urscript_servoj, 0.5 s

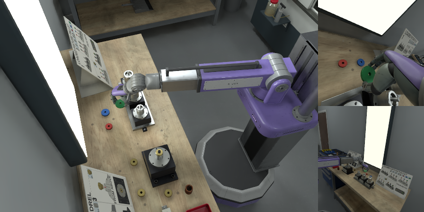R joints 11 89 138 -20 -57 36, 754 -173 980, 0 0 -100, 77 -64 0, 45, tips 15 16 122, 24 76 123, 6 76 123, -8 28 65, -17 31 57. Torso joints 697. Base. Camera 767 658 2092, -15 -56 -82, -97 26 0
servoj([0.1860, 1.5449, 0.138, -0.3557, -0.9881, 0.6209])
rq_move(130)
set_thumb([0.015, 0.016, 0.122])
set_index([0.024, 0.076, 0.123])
set_middle([0.006, 0.076, 0.123])
set_ring([-0.008, 0.028, 0.065])
set_little([-0.017, 0.031, 0.057])
set_torso([0.697])
set_base([0.000, 0.000, 0.0000])

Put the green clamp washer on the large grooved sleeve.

servoj([0.3912, 1.6154, 0.123, -0.2182, -0.9988, 0.3639])
rq_move(170)
set_thumb([0.017, 0.044, 0.114])
set_index([0.023, 0.064, 0.121])
set_middle([0.006, 0.058, 0.118])
set_ring([-0.009, 0.028, 0.063])
set_little([-0.016, 0.031, 0.057])
